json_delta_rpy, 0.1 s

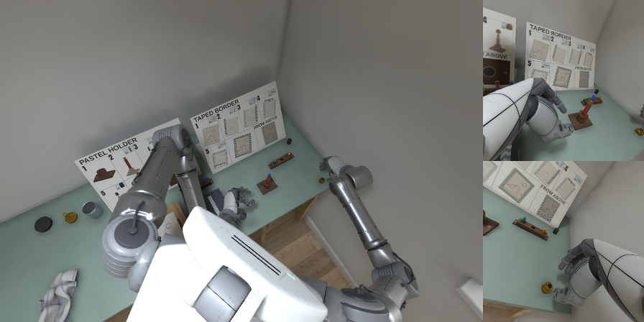R 646 -243 79, 5 1 -100, 85 52 5, 39, tips 14 23 134, 25 78 135, 6 78 135, -11 44 72. L 436 51 115, 50 -58 -64, -76 -65 0, 13, tips 15 -30 134, 17 -71 136, 7 -46 79, -11 -43 71. Base. Camera 57 -23 1139, 46 13 -88, 28 -96 0

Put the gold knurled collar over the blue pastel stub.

{"right": {"position": {"x": -0.1, "y": -0.8, "z": -4.1}, "rotation": {"roll": -0.1, "pitch": 0.2, "yaw": -0.1}}, "left": {"position": {"x": -0.7, "y": 0.8, "z": 0.5}, "grip": 0.13}}
